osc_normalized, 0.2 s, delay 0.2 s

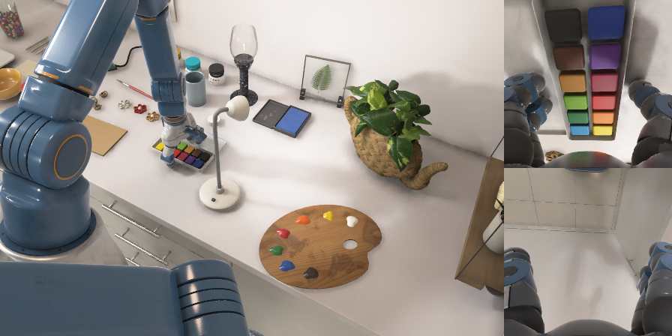R 446 37 296, 0 0 -100, 0 100 0, 115, tips 0 -72 116, 15 70 117, -15 70 117. L -3 529 24, 0 5 -100, 0 -100 -5, 82, tips 0 53 116, 15 -52 118, -15 -51 118. Camera 548 -63 862, -32 57 -76, 87 50 1

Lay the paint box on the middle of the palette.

[0.000, 0.000, 0.000, 0.000, 0.000, 0.000, -1.00, 0.000, 0.000, 0.000, 0.000, 0.000, 0.000, 0.000, 0.000, 0.000, 0.000, 0.000, 0.000, 0.000, 0.000, 0.000, 0.14, 0.000, -0.022, 0.001, 0.000, 0.028, 0.000, 0.000, 0.026, 0.000]
